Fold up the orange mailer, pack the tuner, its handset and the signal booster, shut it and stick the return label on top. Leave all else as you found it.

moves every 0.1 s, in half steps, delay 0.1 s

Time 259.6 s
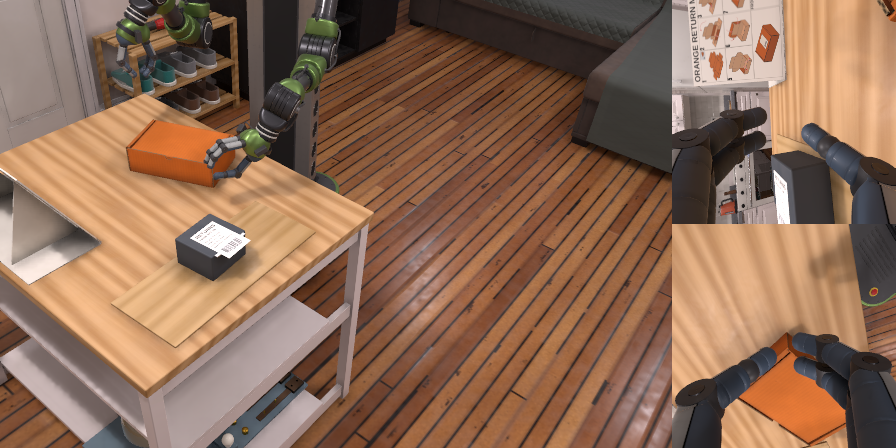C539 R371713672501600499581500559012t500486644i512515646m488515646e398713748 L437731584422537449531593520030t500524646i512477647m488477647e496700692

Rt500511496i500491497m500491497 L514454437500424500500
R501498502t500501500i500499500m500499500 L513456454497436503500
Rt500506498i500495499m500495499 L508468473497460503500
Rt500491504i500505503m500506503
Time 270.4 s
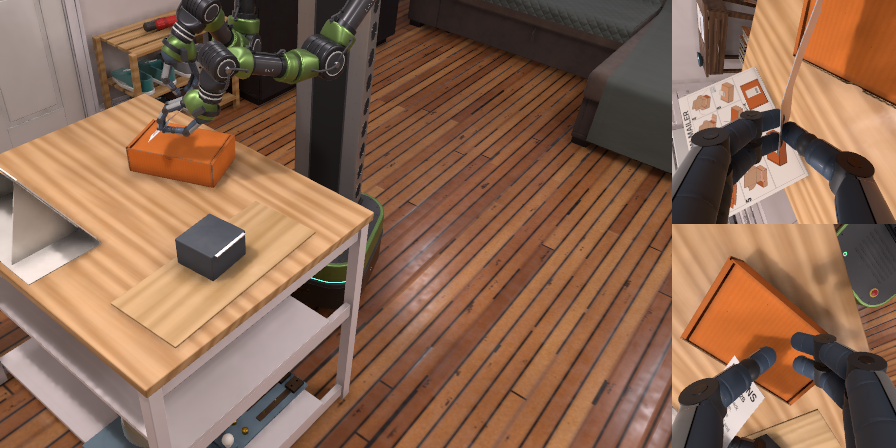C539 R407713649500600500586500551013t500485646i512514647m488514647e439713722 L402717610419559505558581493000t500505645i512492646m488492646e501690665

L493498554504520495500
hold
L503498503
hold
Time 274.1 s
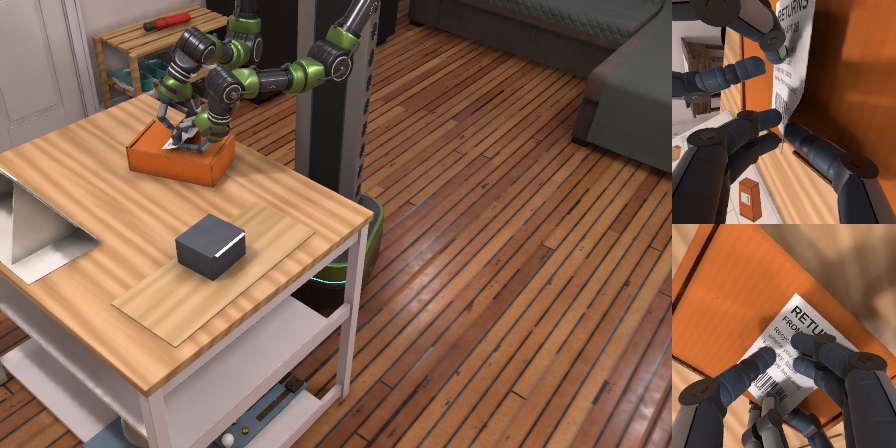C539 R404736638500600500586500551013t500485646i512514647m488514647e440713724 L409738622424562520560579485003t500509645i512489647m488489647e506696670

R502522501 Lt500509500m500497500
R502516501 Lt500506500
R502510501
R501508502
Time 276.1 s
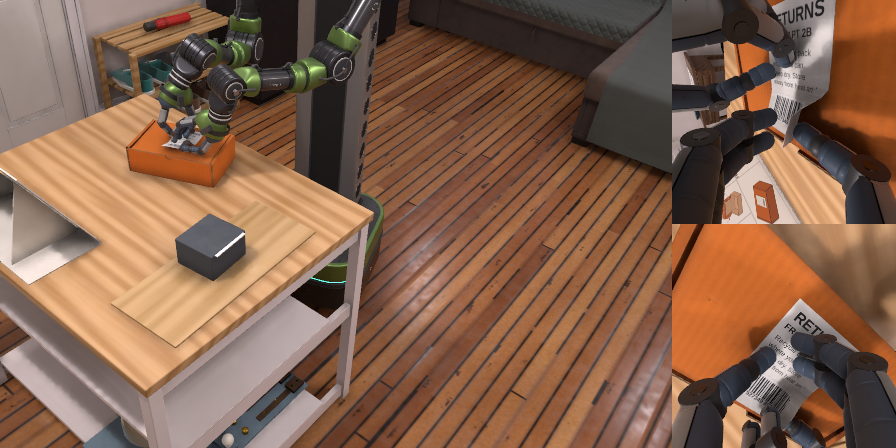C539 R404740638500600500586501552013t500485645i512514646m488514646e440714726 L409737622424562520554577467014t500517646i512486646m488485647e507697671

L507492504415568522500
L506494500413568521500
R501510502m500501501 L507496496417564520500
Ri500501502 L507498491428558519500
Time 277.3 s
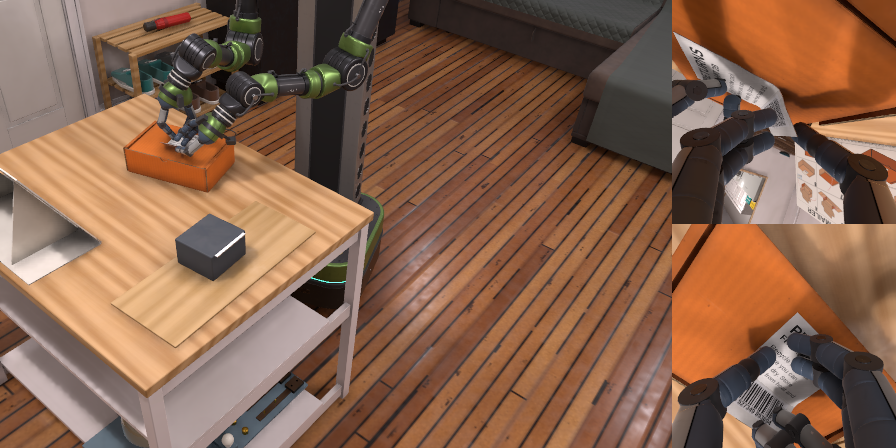C539 R404740637499600499586501552011t500484646i512511646m488513646e440713725 L409737618424562520499530405012t500514646i512486646m488485647e517705680

Ri500508502
Lt500499500
Ri500508503m500504502 Lt500499500
Rt500499500i500508503
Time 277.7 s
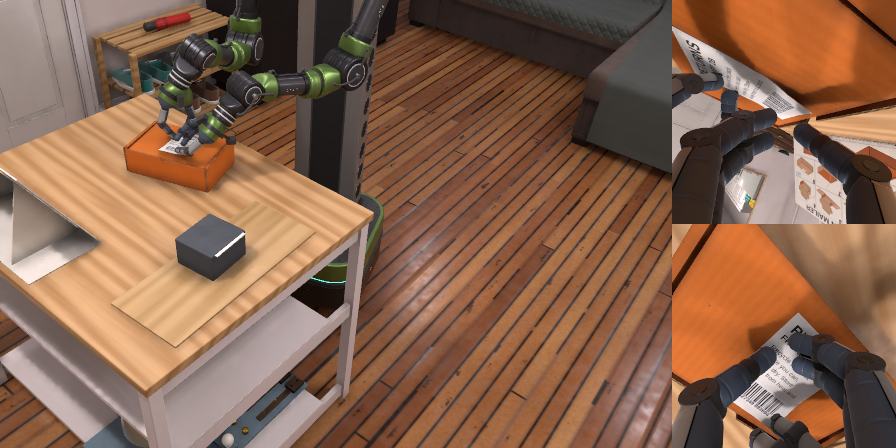C539 R404740637499600499586501552011t500485645i512513646m488514646e440713726 L409736617424562520499530405014t500517646i512486646m488485647e517705679

Ri500509503m500504502 L499500504
hold
Rm500505502 L499500504
Ri500510503
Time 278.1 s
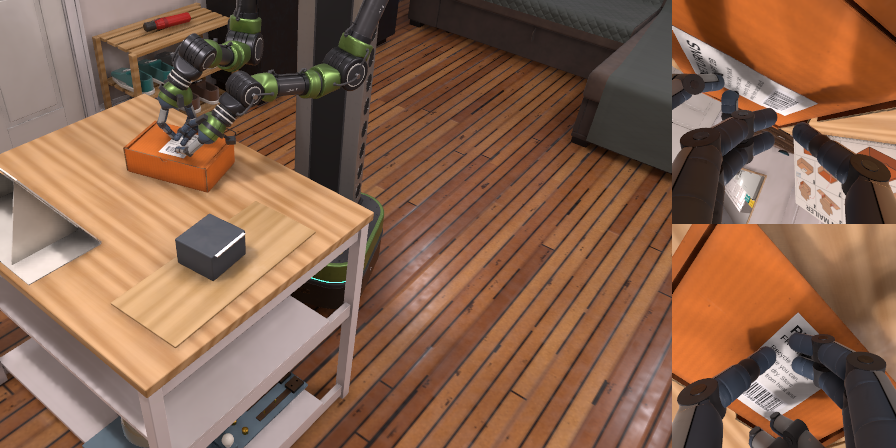C539 R404740637499600499586501552012t500484645i512513646m488513646e440713726 L409736617424562520499530405014t500516646i512486646m488485647e517705679

L501500502
hold
Ri500511503m500506502
R503506505t500491500i500519503m500514502 L513488497
R503498505t500489500i500521503m500516502 L538470492
R509492507502506501500t500491500i500521502m500517501 L562446486
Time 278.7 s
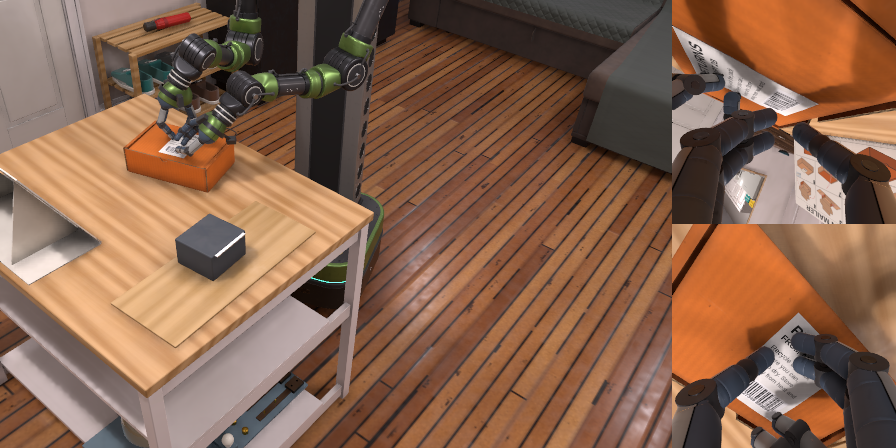C539 R403740637500600499586501552019t500481645i512517646m488517646e440713725 L410736617424562520499530405014t500516646i512486646m488485647e517705679

R516492509500516500500t500498500i500517502m500513501 L578428480
R518496509500518500500i500511501m500505500 L583416480
R512504508t500502500i500499500m500495499 L580410481
R507512504500506500500i500490499m500492499 L568416486
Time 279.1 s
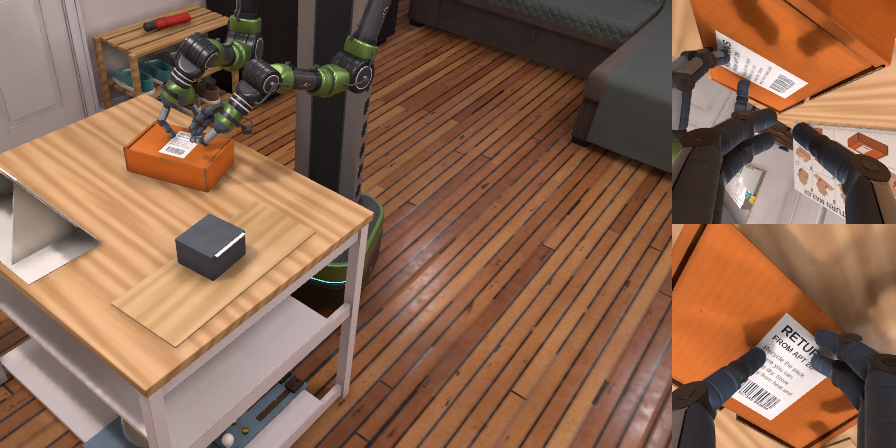C539 R405739639500600500589500545040t500476645i512535648m488531648e440714725 L422724614424562520499530405014t500516646i512486646m488485647e522707680

R501516502i500487498m500492499 L551424489
R500518500i500486498 L531444492
Ri500485498 L516468496
R496510501i500484499
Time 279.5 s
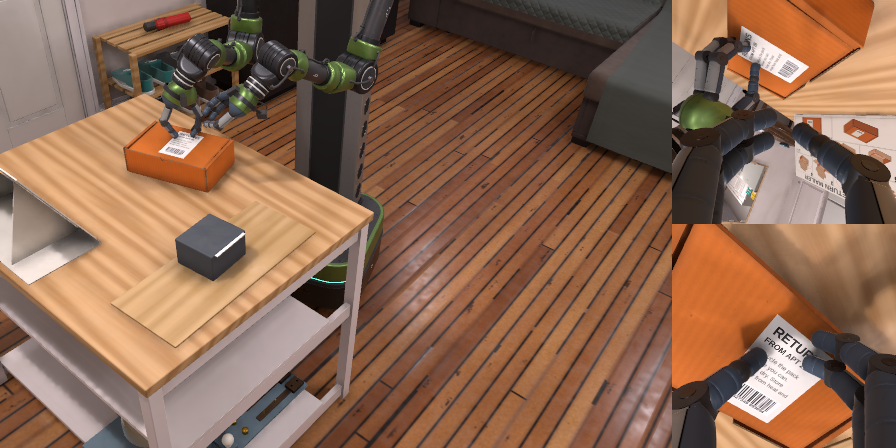C539 R407740639500600500590499544033t500477645i512531647m488523647e440713725 L431712612424562520499530405014t500516646i512486646m488485647e524707678

R496498501i500484499
R511492497t500504499i500497499m500496499
R535490487t500510497i500495498m500492498
R547494486t500499500i500502500m500500501
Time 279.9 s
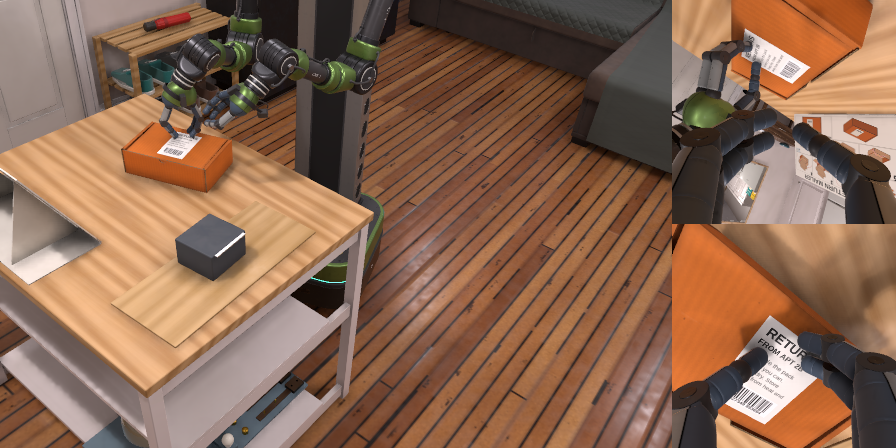C539 R407740638500600500590500544025t500478645i512520646m488521646e440713725 L431712612424562520499530405014t500516646i512486646m488485647e524707678

R540502491t500497501m500502501
R519512497t500494502
R506516500
R500514500
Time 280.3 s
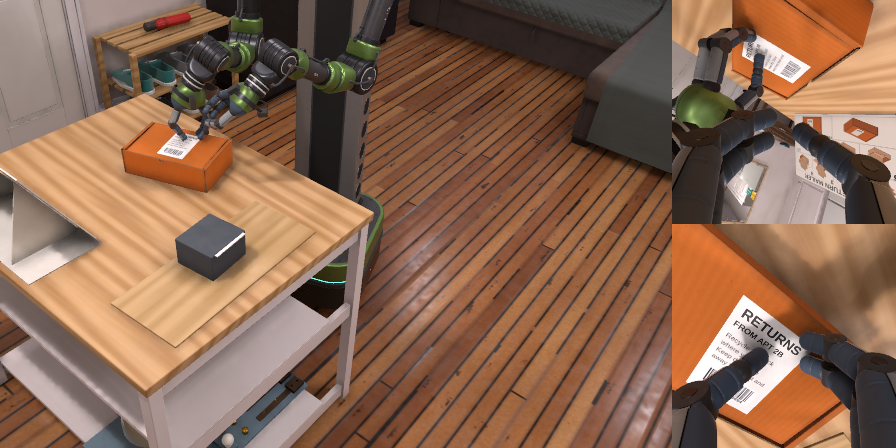C539 R413740637499600500590501544026t500478645i512521646m488520646e442713725 L431711612424562520499530405014t500516646i512486646m488485647e524707678

Ri500501501m500502501
R499508502
R499498502m500503501
R490494468
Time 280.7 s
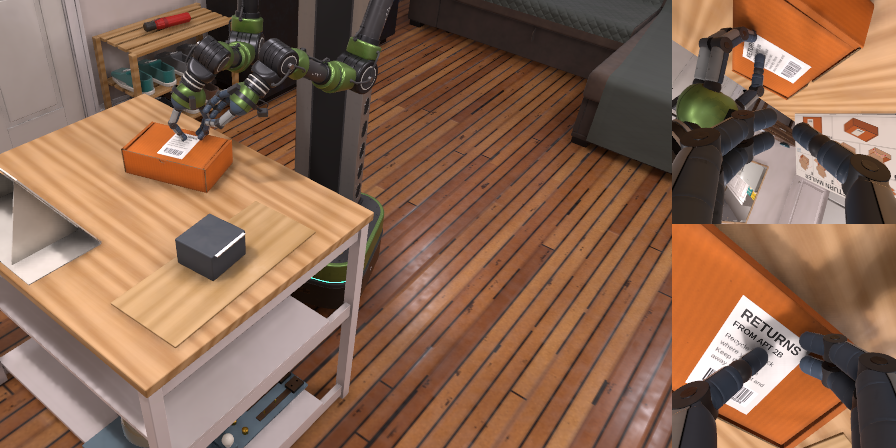C539 R413740637500600500590500544026t500477645i512521646m488520646e442713724 L431711612424562520499530405014t500516646i512486646m488485647e524707678

R469492410
R463496388m500502501
R470504415m500499500
R488512461m500499500
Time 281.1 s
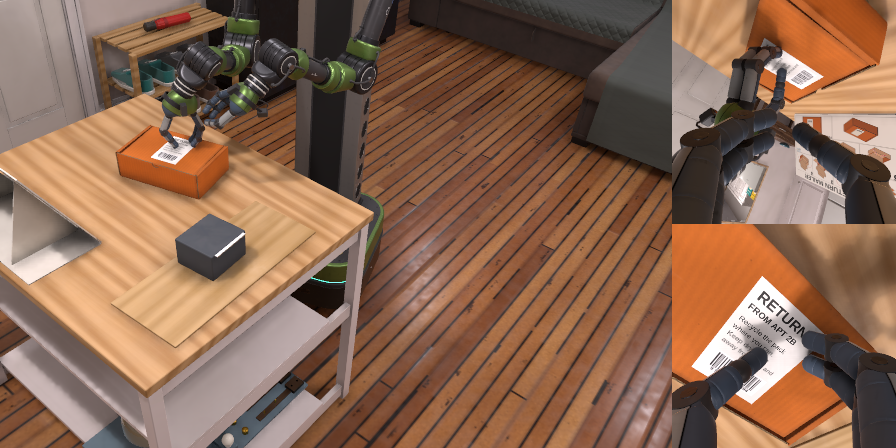C539 R408740624500600500590500544029t500477646i512523647m488523647e439711714 L431711612424562520499530405014t500516646i512486646m488485647e524707678

R498514493
R501516502
hold
R499508502i500500501
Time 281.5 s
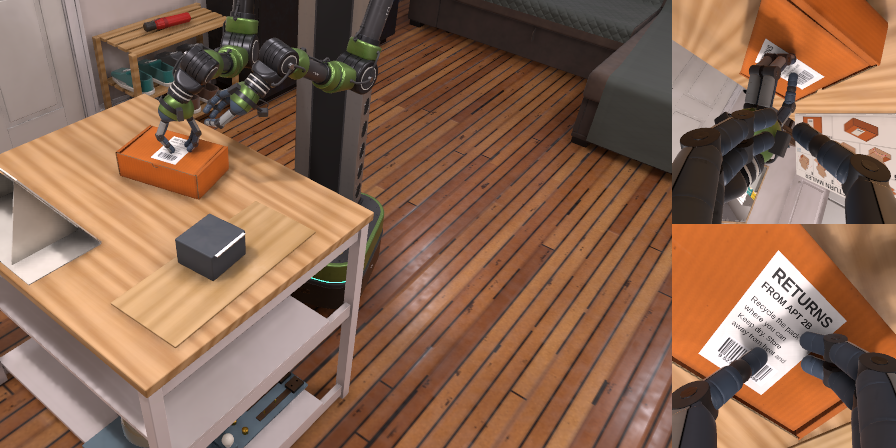C539 R408740621500600500590500544028t500477646i512522646m488522646e438709710 L431711612424562520499530405014t500516646i512486646m488485647e524707678

R499498502
R486492506
R460490516
R453494520i500500501
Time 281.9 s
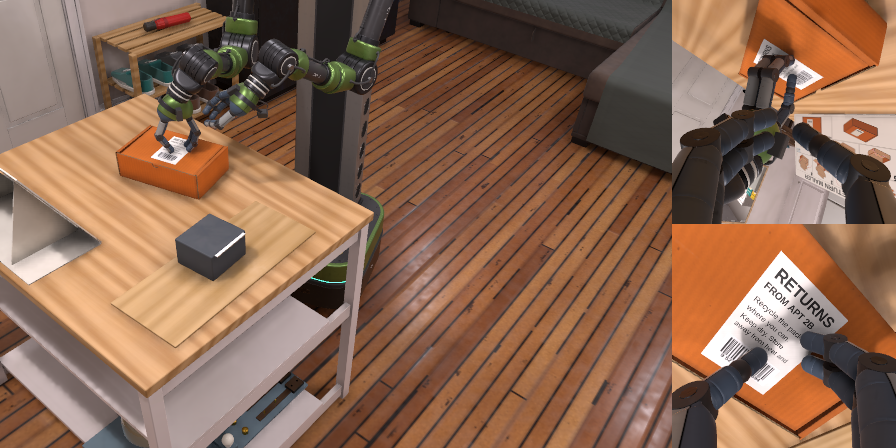C539 R406740621500600500590500544028t500477646i512522647m488522647e438709710 L431712612424562520499530405014t500516646i512486646m488485647e524707678

R464504517i500499500
R485512510i500500499
R497516503i500500499
R501516502
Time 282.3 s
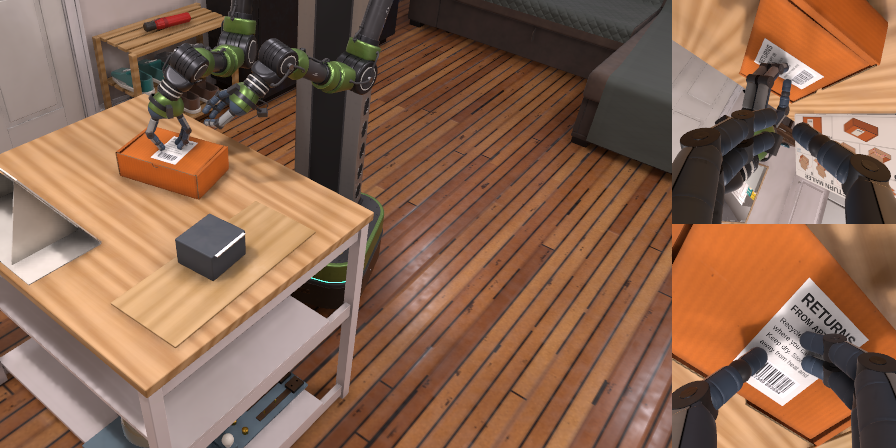C539 R401740623500600500590500544028t500477646i512522646m488522647e437709711 L431711612424562520499530405014t500516646i512486646m488485647e524707678

hold
Ri500501501
hold
Ri500501502
hold
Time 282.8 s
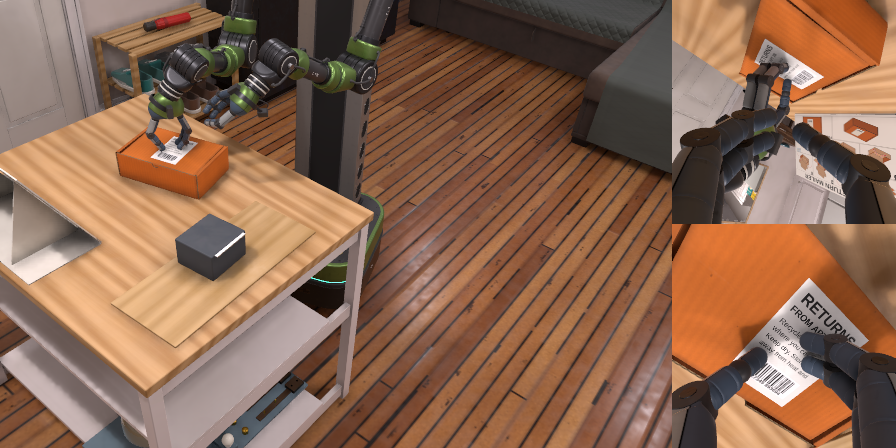C539 R401740623500600500590500544028t500477645i512522646m488522646e437709711 L431711612424562520499530405014t500516646i512486646m488485647e524707678

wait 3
L499498498
hold
Ri500502502m500501501
Ri500502503
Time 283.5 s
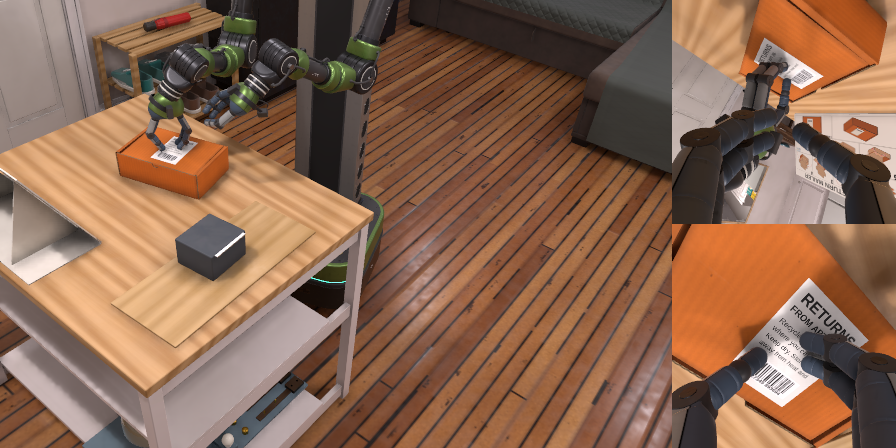C539 R401740623500600500590500544028t500477645i512522646m488522646e436709711 L431711612424562520499530405014t500516646i512486646m488485647e524707677

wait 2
R501502502t500491500i500512502m500510501 Lt500508500i500491500m500492500
R501488502t500483500i500523502m500522501 Lt500517500i500483500m500484500
R501460502t500480500i500532500m500529499 Lt500524500i500476500m500476500
R503426503i500531499m500522499 Lt500522500i500478500m500478500
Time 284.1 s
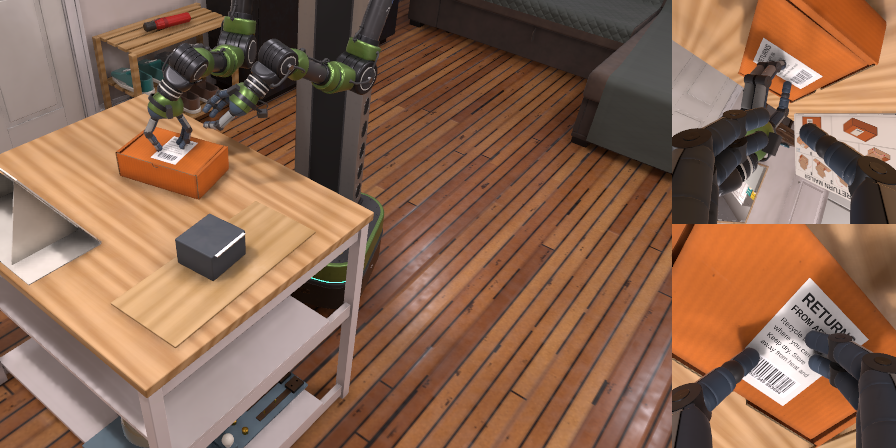C539 R400740623500600501590500544049t500466646i512532648m488534648e436709711 L431711611424562520499530405033t500526646i512476647m488476647e524707677

R503392503i500511498m500507499 Li500485500
R503372503i500497499m500498500
R501368502i500491500m500495500
R502374501
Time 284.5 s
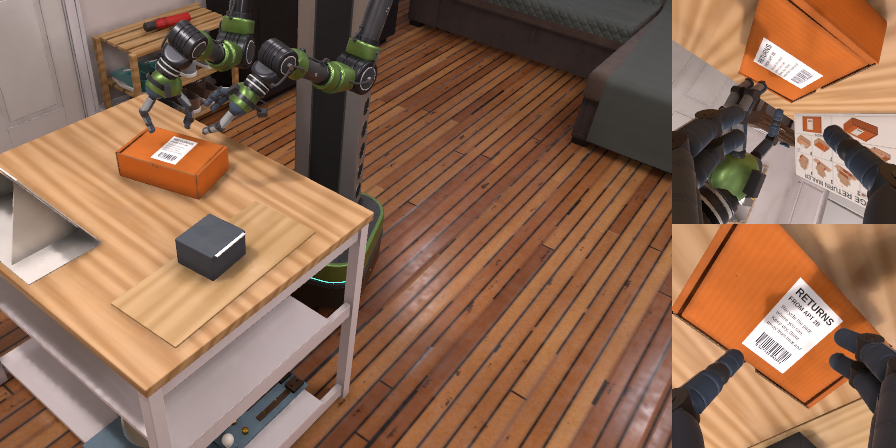C539 R401722623500600499590501544074t500456646i512549647m488546647e436707706 L431711612424562520499530405068t500544646i512458647m488458647e524707677

R502412501i500496500
R501452502
Rm500499500
hold
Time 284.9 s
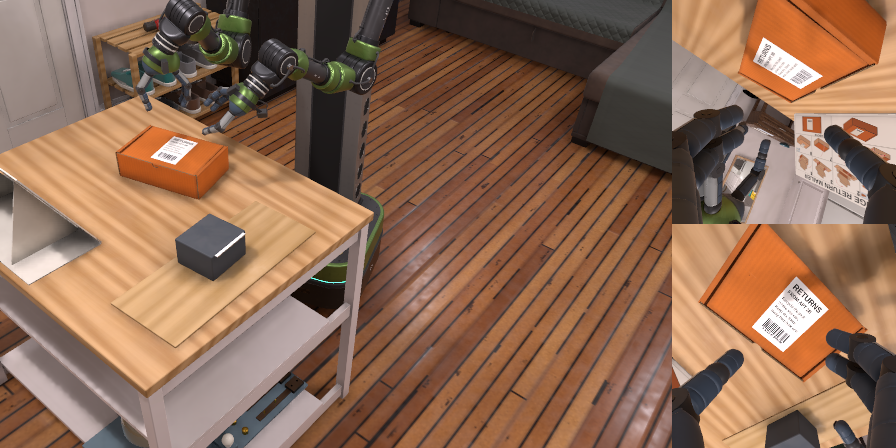C539 R401709623500600500590500544071t500456646i512544647m488544647e434704699 L431711611424562520499530405069t500544646i512458647m488458647e524707677

hold
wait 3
R502500501 L503498503
hold
hold
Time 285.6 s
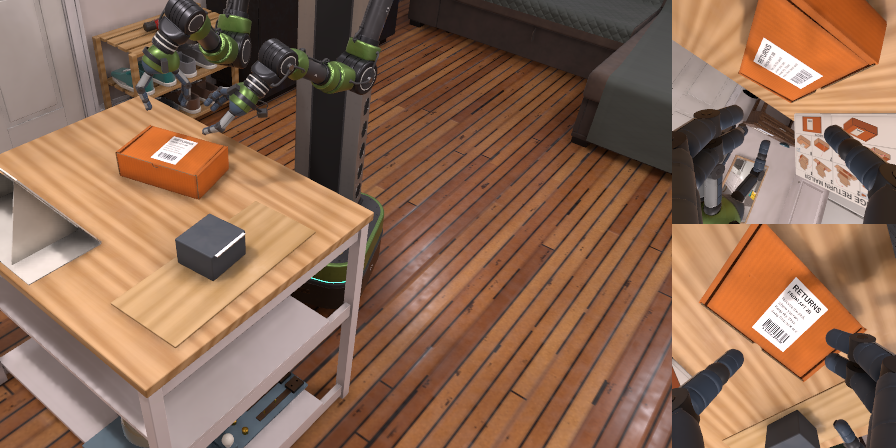C539 R401709623500600500590500544070t500456646i512544647m488543647e434704699 L431711612424562520499530405069t500544646i512458647m488458647e524707678

hold
R499508496500504500500t500504500i500496500m500496500
R494520490500510500500t500512500i500488500m500488500
R490540483i500488500m500488500
R489558480t500512500i500488500m500488500
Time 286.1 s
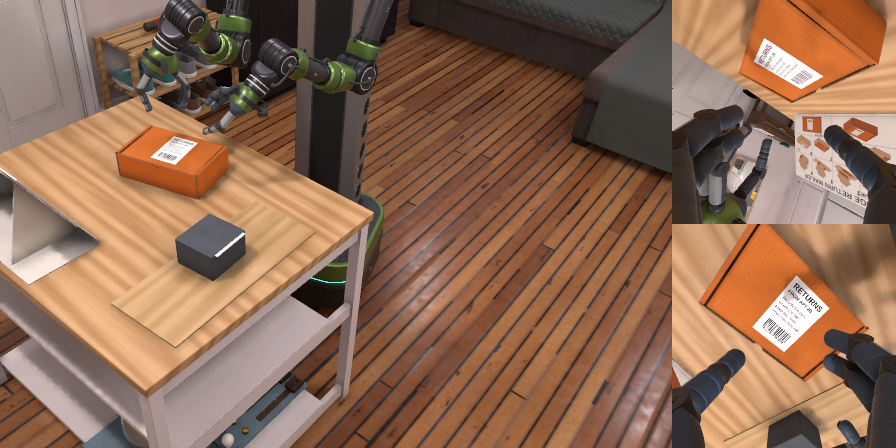C539 R400710622500600500591500542064t500459646i512540647m488540647e434703698 L431711612424562520499530405069t500544646i512458647m488458647e524707678

R487576480t500512500i500488500m500488500
R488586478t500508498i500494499m500494499
R487588480t500503500i500497500m500497500
R490582483t500504499i500497499m500497499
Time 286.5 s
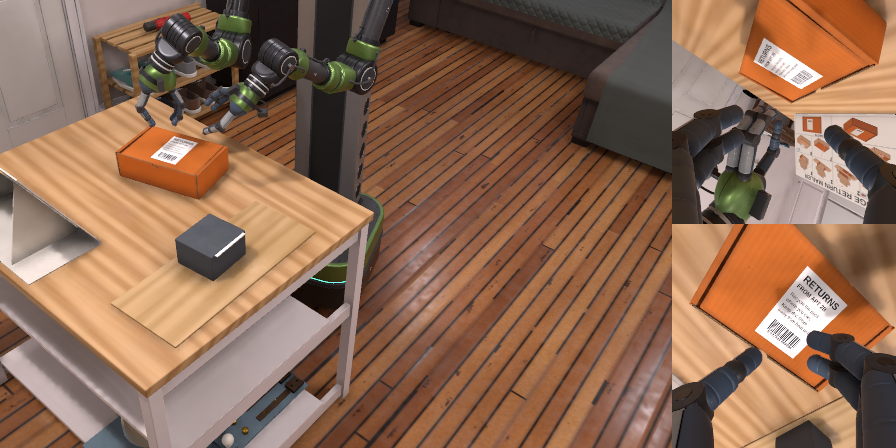C539 R398721619500600500592500540035t500474645i512526647m488526647e434704700 L431711612424562520499530405069t500544646i512458647m488458647e524707678

R493572490t500513496i500489497m500489497
R497560495t500502500i500498500m500498500
R499548498t500509498i500493499m500493499
R500536500t500494503i500503502m500503502
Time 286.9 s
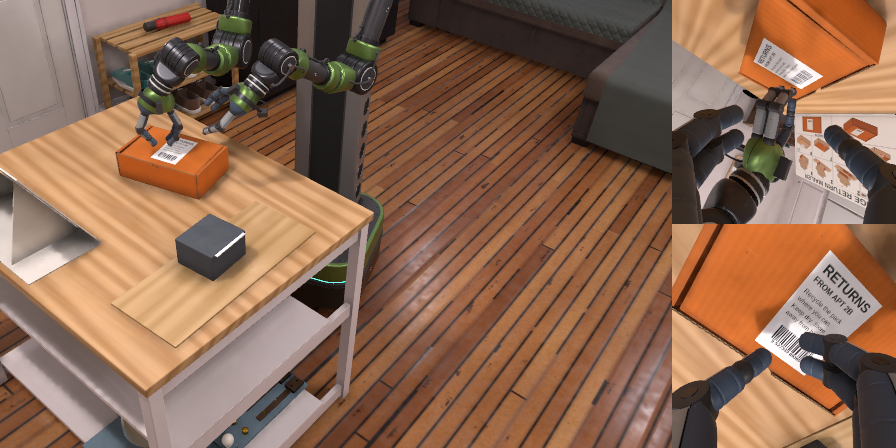C539 R396734616500600500592500540021t500482643i512520645m488520645e434705702 L431711612424562520499530405069t500544646i512458647m488458647e524707678

R500528500t500495502
R501522502
R502518501
R502514501m500501500
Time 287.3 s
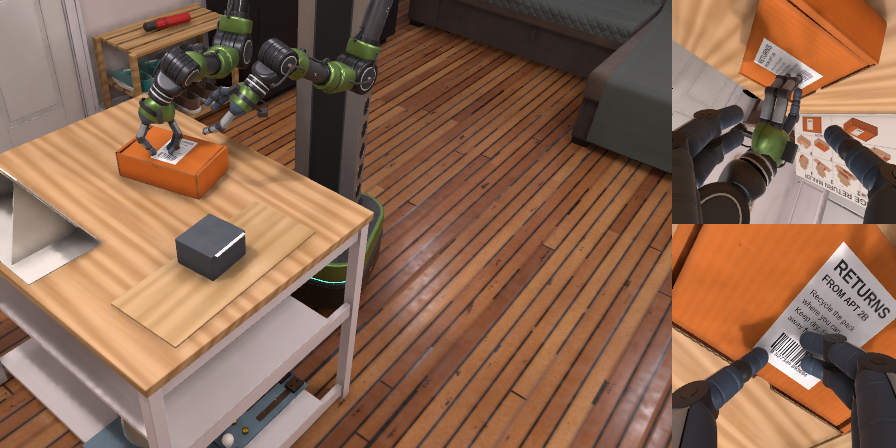C539 R396740616500600500592500540028t500477646i512522647m488522647e434706704 L431711612424562520499530405069t500544646i512458647m488458647e524707678

R501514502
R501510502i500501501
R499502502m500502501
R502492501
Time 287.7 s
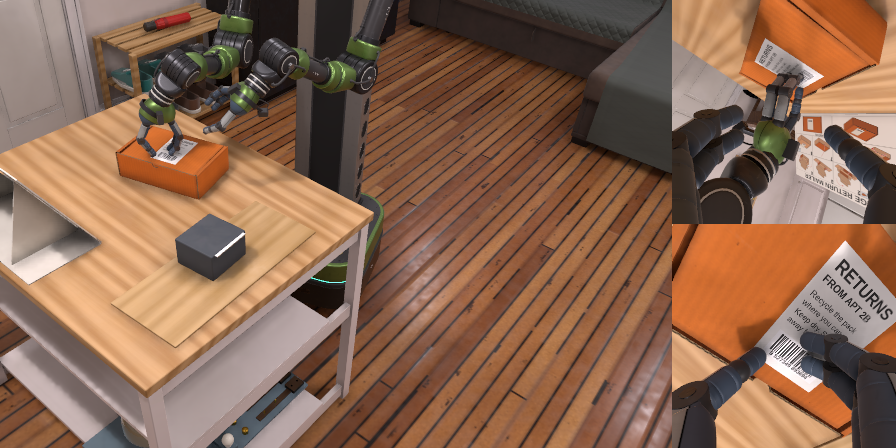C539 R396741616500600500592500540029t500476646i512522646m488522646e434706704 L431711612424562520499530405069t500544646i512457647m488458647e524707678

R504482501i500502502
R511476499i500502501m500502500
R527476493i500501500m500501500
R541486487i500499500m500500499
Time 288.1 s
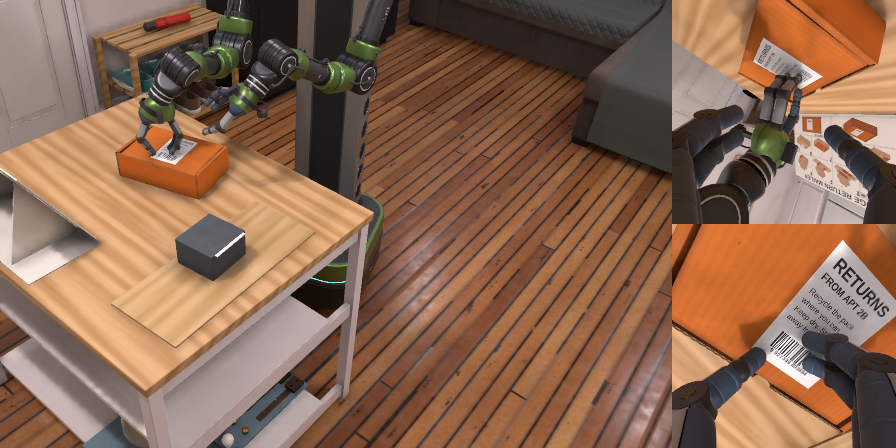C539 R397739615500600500592500540031t500476646i512524647m488523647e434706703 L431711611424562520499530405069t500544646i512458647m488458647e524707678

R539502486m500499500
R526514491i500499500
R512518495
R504520499i500500499
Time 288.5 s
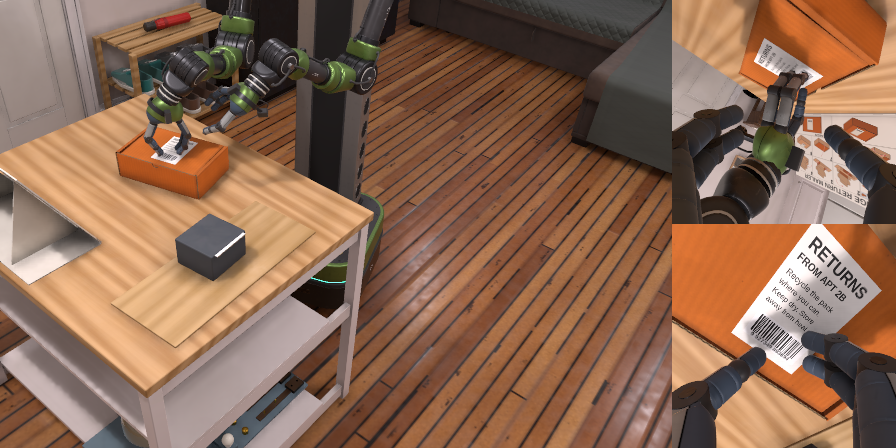C539 R402738613500600500592500540030t500476646i512523647m488523647e436705702 L431711612424562520499530405069t500544646i512458647m488458647e524707678

R502518501
R501514502
R501514502
Ri500501501m500501500
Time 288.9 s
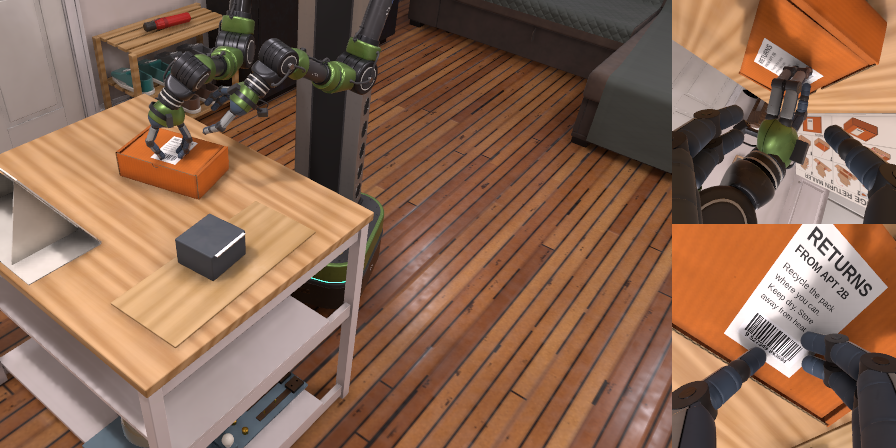C539 R403741613500600500592500540029t500476646i512522646m488522646e436705702 L431711612424562520499530405069t500544646i512457647m488458647e524707678

hold
hold
R499500502t500491500i500511502m500511501
R501486502t500479499i500522501m500522500
R501456502t500473499i500529501m500528500
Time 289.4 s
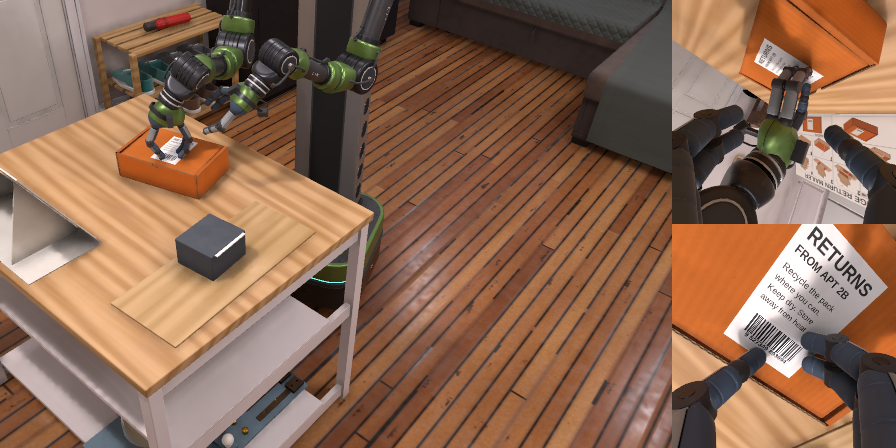C539 R403741613500600500592500540031t500475646i512523646m488523646e436705702 L431711612424562520499530405069t500544646i512457647m488458647e524707678

R501424502t500485499i500528499m500521499
R501390502t500496500i500508499m500506500
R503374505i500497499m500497500
R501366502i500492500
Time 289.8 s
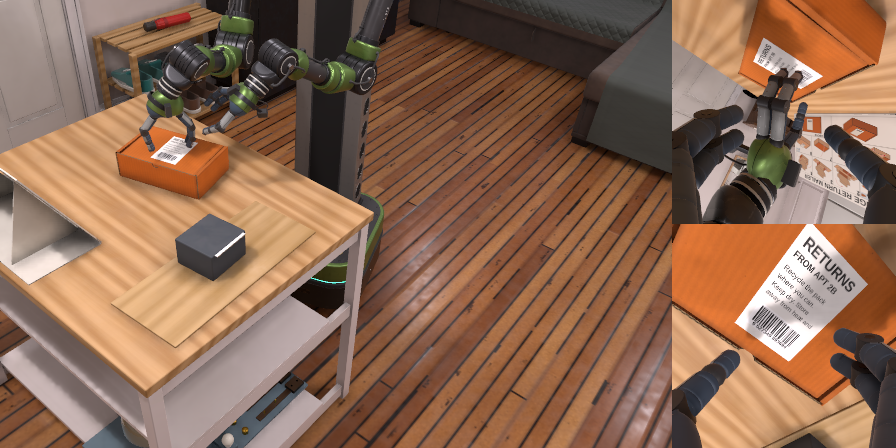C539 R403731613500600500592500540079t500453645i512551646m488548646e436704700 L431711612424562520499530405069t500544646i512458647m488458647e524707678

R501374502
R502410501t500501500
hold
hold
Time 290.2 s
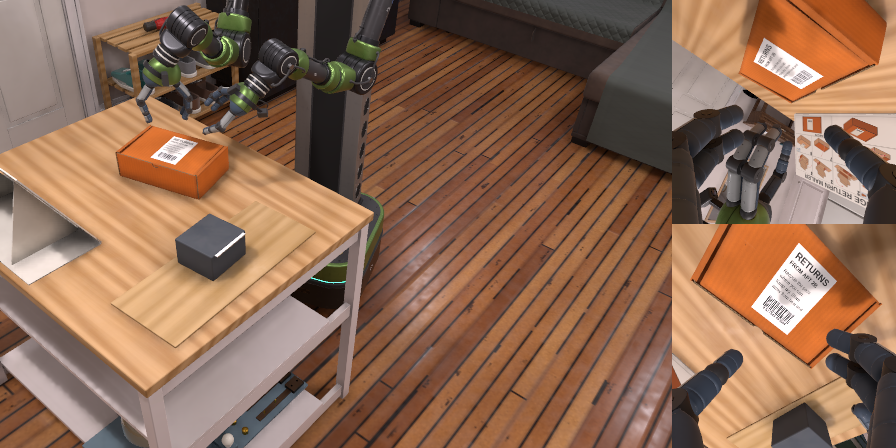C539 R403710613500600500592501540071t500455645i512544646m488544646e434700692 L431711612424562520499530405069t500544646i512457647m488458647e524707678

hold
hold
hold
hold
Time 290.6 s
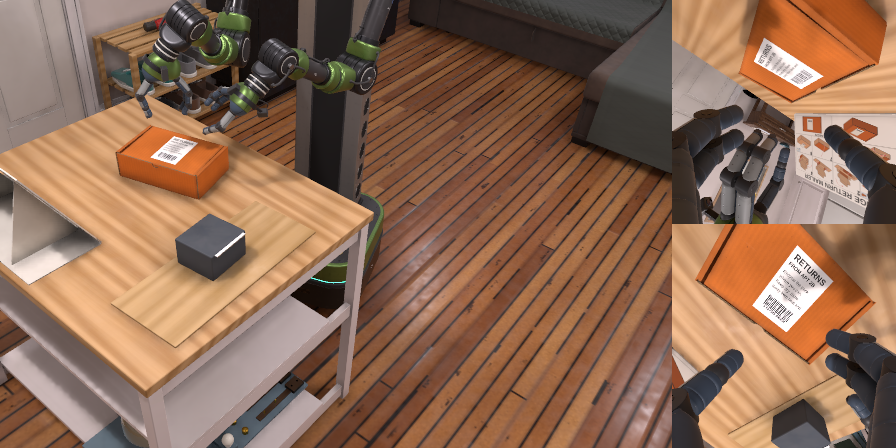C539 R403709613500600500592500540071t500456645i512543646m488544646e434699691 L431711612424562520499530405069t500544646i512457647m488458647e524707678

hold
hold
hold
hold
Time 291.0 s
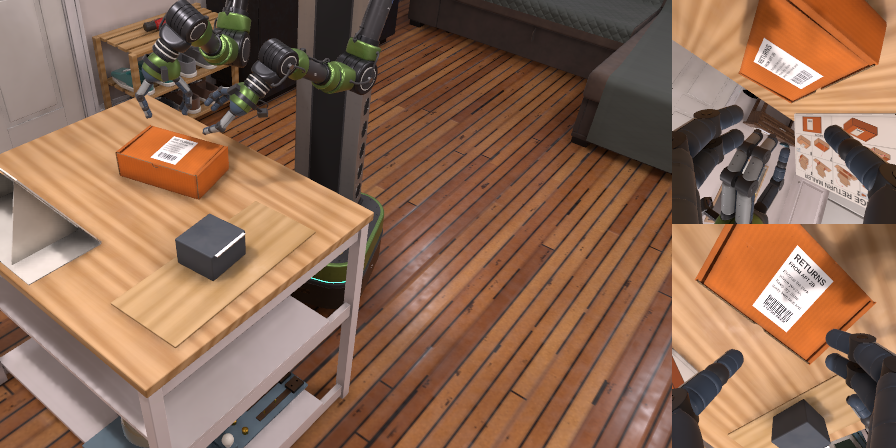C539 R403709613500600500592500540071t500456645i512543646m488544646e434699691 L431711612424562520499530405069t500544646i512457647m488458647e524707678

hold
hold
hold
hold
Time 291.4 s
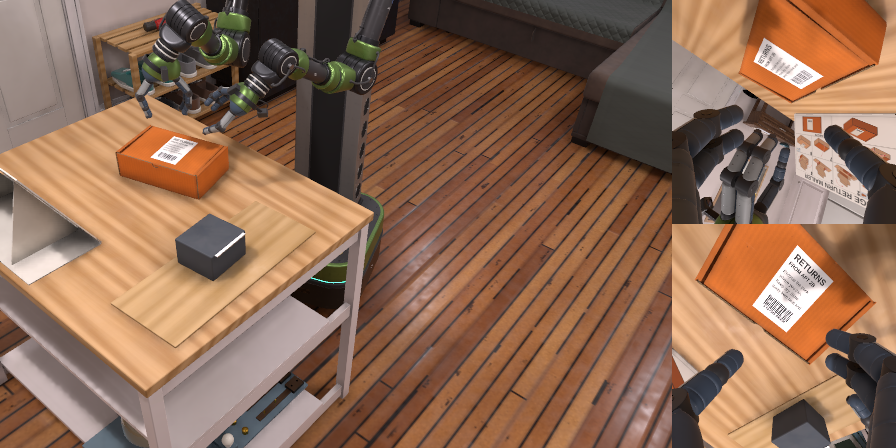C539 R403709613500600500592500540071t500456645i512543646m488544646e434699691 L431711612424562520499530405069t500544646i512457647m488458647e524707678

done
